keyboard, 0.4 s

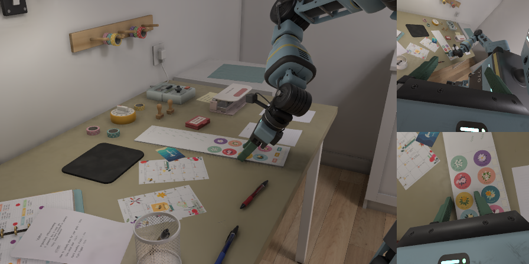R 130 508 959, -51 83 24, 36 -5 93, 51. L 203 -54 460, -8 45 89, 87 -41 29, 110. Camera 527, 0 42 91, 100 0 0

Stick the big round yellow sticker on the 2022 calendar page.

R> f6
